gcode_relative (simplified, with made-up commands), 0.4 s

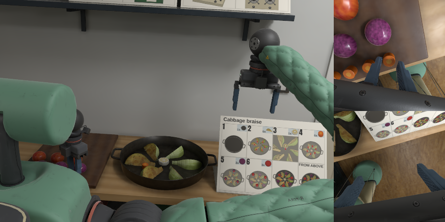R 530 -547 379, 0 0 -100, 0 -100 0, 110. L 557 82 59, 0 0 -100, -51 -86 0, 32. Camera -409 -330 705, 93 6 -36, 9 -99 5

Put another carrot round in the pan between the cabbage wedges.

T1 G91 G1 X-0.8 Y0.2 Z0.4
T2 G91 G1 X-1.3 Y1.1 Z-16.9 A0.0 B0.0 C0.0 S37.5
